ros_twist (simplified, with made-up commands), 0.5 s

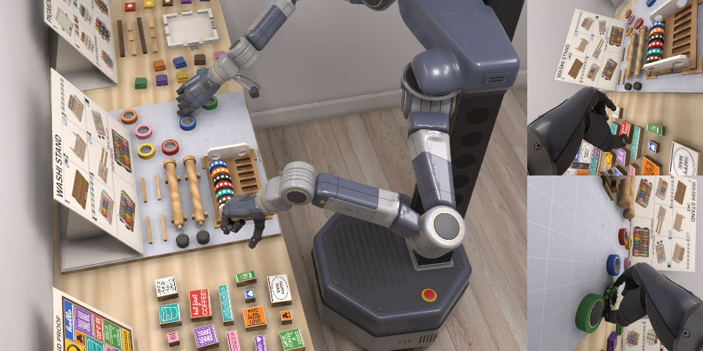R 615 -195 28, 49 -43 -75, 66 75 0, 30, tips 14 15 124, 15 76 126, 7 44 74, -10 40 66, -22 39 59. L 521 369 162, 22 26 -94, -75 66 0, 34, tips 15 -13 124, 15 -80 126, 6 -44 74, -10 -40 66, -21 -39 60. Base. Camera 567 1299 1476, -7 -64 -77, -99 13 -2

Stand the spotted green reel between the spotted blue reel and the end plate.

right_twist: {linear: {x: -0.012, y: 0.034, z: 0.051}, angular: {x: 0.31, y: 0.15, z: -0.13}}
right_gripper: {position: 0.012}
right_thumb: {thumb_x: 0.001, thumb_y: 0.019, thumb_z: -0.003}
right_index: {index_x: 0.001, index_y: -0.019, index_z: -0.003}
right_middle: {middle_x: 0.000, middle_y: 0.000, middle_z: -0.004}
right_ring: {ring_x: 0.000, ring_y: 0.000, ring_z: -0.003}
right_little: {little_x: 0.000, little_y: 0.000, little_z: 0.000}
left_twist: {linear: {x: 0.000, y: 0.000, z: 0.000}, angular: {x: 0.00, y: 0.00, z: 0.00}}
left_gripper: {position: 0.034}
left_thumb: {thumb_x: 0.000, thumb_y: 0.000, thumb_z: 0.000}
left_index: {index_x: 0.000, index_y: 0.000, index_z: 0.000}
left_middle: {middle_x: 0.000, middle_y: 0.000, middle_z: 0.000}
left_ring: {ring_x: 0.000, ring_y: 0.000, ring_z: 0.000}
left_little: {little_x: 0.000, little_y: 0.000, little_z: 0.000}
cmd_vel: {linear: {x: 0.000, y: 0.000}, angular: {z: 0.000}}
